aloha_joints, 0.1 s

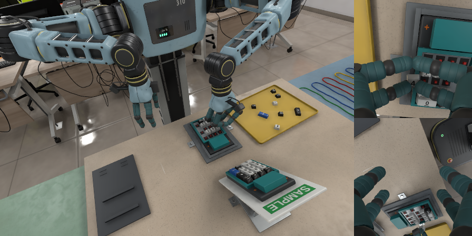R joints 117 64 -117 130 -82 81 88, 368 -216 134, 0 0 -100, -90 43 0, 70, tips 19 -43 131, 19 43 131, -19 43 131, -19 -43 131. L joints 92 18 -107 97 -101 73 -3, 465 16 46, 18 3 -98, 9 -100 -1, 0, tips 19 6 109, 19 -7 109, -19 -10 110, -19 10 110. Torso joints 699. Base. Camera 817 -248 543, -67 18 -72, 39 91 -13
[1.609, 0.307, -1.863, 1.691, -1.756, 1.282, -0.046, 0.00, 0.019, 0.006, 0.109, 0.019, -0.007, 0.109, -0.019, -0.010, 0.110, -0.019, 0.010, 0.110, 2.045, 1.108, -2.044, 2.270, -1.439, 1.408, 1.544, 0.63, 0.019, -0.043, 0.131, 0.019, 0.043, 0.131, -0.019, 0.043, 0.131, -0.019, -0.043, 0.131, 0.699, 0.000, 0.000, 0.000]

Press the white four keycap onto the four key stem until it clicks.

[1.599, 0.258, -1.857, 1.677, -1.759, 1.270, -0.106, 0.00, 0.019, 0.006, 0.108, 0.019, -0.006, 0.107, -0.019, -0.005, 0.107, -0.019, 0.007, 0.107, 2.045, 1.108, -2.044, 2.270, -1.439, 1.407, 1.544, 0.63, 0.019, -0.044, 0.131, 0.019, 0.043, 0.131, -0.019, 0.043, 0.131, -0.019, -0.043, 0.131, 0.699, 0.000, 0.000, 0.000]
